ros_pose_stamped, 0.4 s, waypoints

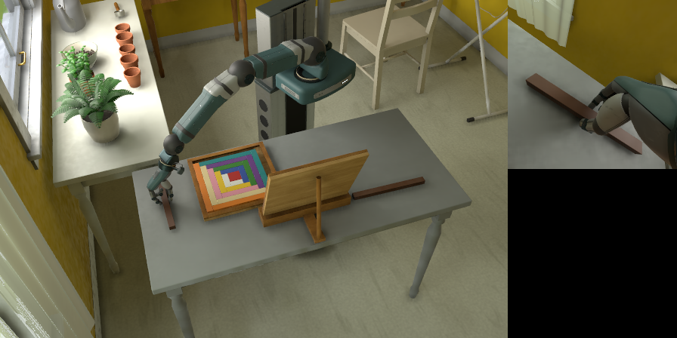R 84 -755 780, 24 6 -97, -32 -94 -14, 13, tips 15 27 124, 15 66 126, 7 44 74. Base. Camera 1325 -1170 2216, -58 39 -72, 60 80 -5
pose: {position: {x: 0.0839, y: -0.7551, z: 0.7801}, orientation: {x: -0.977, y: 0.171, z: -0.114, w: 0.051}}
gripper: {position: 0.0135}
thumb: {thumb_x: 0.0151, thumb_y: 0.0266, thumb_z: 0.1243}
index: {index_x: 0.0149, index_y: 0.0664, index_z: 0.1257}
middle: {middle_x: 0.0065, middle_y: 0.0438, middle_z: 0.0744}
base: {forward: 0.0000, left: 0.0000, turn_left: 0.000}

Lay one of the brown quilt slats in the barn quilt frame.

pose: {position: {x: 0.0839, y: -0.7551, z: 0.7801}, orientation: {x: -0.977, y: 0.170, z: -0.114, w: 0.052}}
gripper: {position: 0.0000}
thumb: {thumb_x: 0.0161, thumb_y: 0.0363, thumb_z: 0.1217}
index: {index_x: 0.0173, index_y: 0.0536, index_z: 0.1222}
middle: {middle_x: 0.0065, middle_y: 0.0438, middle_z: 0.0714}
